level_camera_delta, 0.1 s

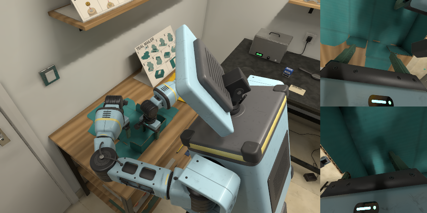R -47 988 748, 1 100 1, -81 0 58, 84. L -200 896 695, 2 100 0, 81 -1 -58, 99. Base. Camera 1802, 1 72 70, 100 -1 0

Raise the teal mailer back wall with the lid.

R500512500498500496501 L463511525500500501501 B500500500
